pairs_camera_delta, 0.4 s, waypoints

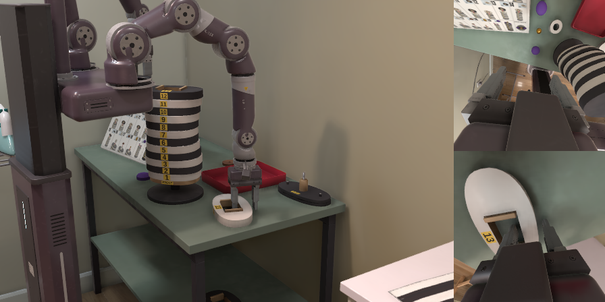R 55 168 1628, 2 96 29, 98 -7 19, 53. L -306 -261 1890, 0 96 28, 58 23 -78, 94. Base. Camera 1366, -1 -96 -28

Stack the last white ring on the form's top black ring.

R: position x=+0 y=+3 z=+1 rotation rx=+0.0 ry=+0.6 rz=-0.2 grip=-52 | L: position x=-1 y=+0 z=+0 | base forward=+0 left=+0 turn_left=+0.0
